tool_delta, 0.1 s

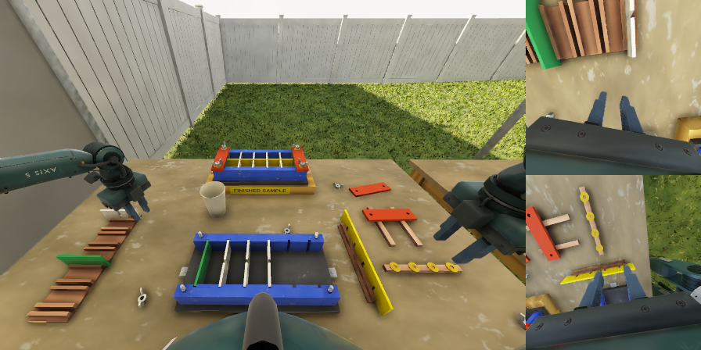R 366 317 182, 0 100 1, 0 1 -100, 36. L -386 434 364, 0 100 -1, 36 1 93, 25. Base. Head 0 38. Camera 534, 0 62 79, 100 0 0

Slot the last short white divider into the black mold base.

R500500500 L553500506500501482500 B500500500
